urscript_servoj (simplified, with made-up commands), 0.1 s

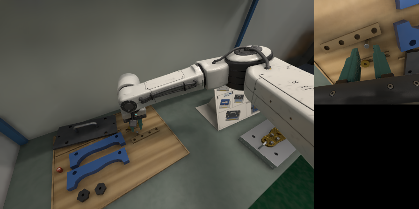R joints 42 88 -107 105 83 -74 79, 862 20 72, 1 0 -100, 25 97 0, 27. Torso joints 461. Base. Head -35 42. Camera 511 147 539, 61 -42 -67, -57 -82 0
servoj([0.7259, 1.5400, -1.8653, 1.8252, 1.4573, -1.2935, 1.3757])
rq_move(182)
set_torso([0.461])
set_base([0.000, 0.000, 0.0000])
set_head([-0.6094, 0.7350])

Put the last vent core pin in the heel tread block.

servoj([0.7206, 1.5091, -1.8873, 1.8063, 1.4257, -1.2777, 1.3727])
set_base([0.000, 0.000, -0.0003])
set_head([-0.6071, 0.7353])
